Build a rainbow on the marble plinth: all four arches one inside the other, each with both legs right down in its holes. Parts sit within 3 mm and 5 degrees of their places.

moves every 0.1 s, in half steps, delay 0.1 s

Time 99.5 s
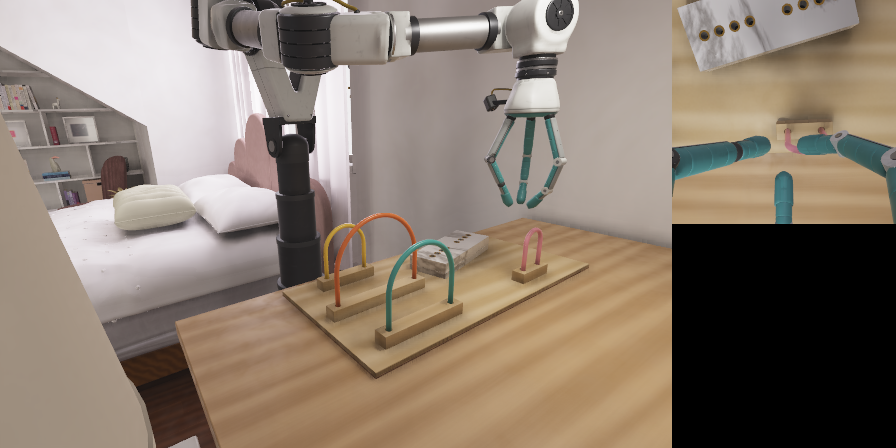C516 R585542409499600500600501498026t500481700i517510700m483510700e495469419

R520534506500502498500
R507520503
hold
hold
hold
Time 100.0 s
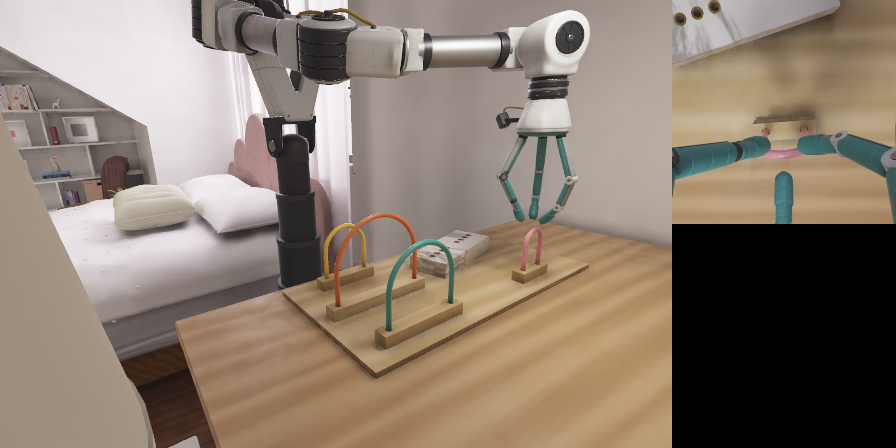C516 R588548410500600500600500497026t500481700i517510700m483510700e497472422

hold
hold
R499496504
R499496506
R499494506
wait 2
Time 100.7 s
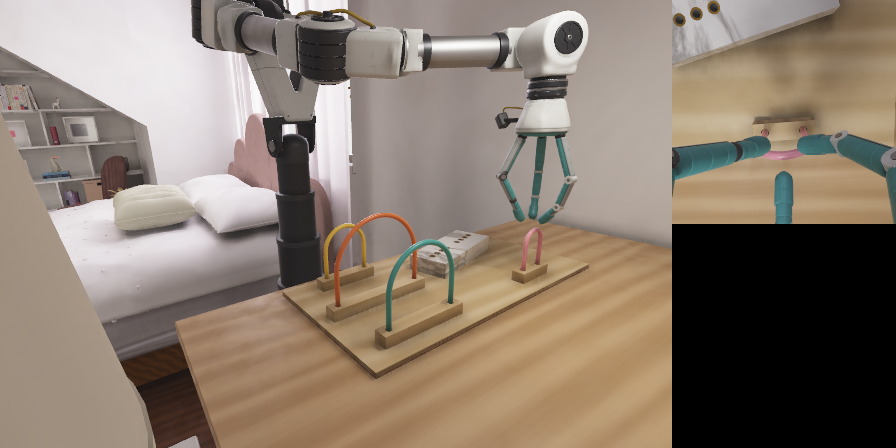C516 R588548410500600500600500497026t500481700i517510700m483510700e497472422

hold
R499500502
R500514502
R502530500
R502538501
R500538502t500504500i497498500m503498500
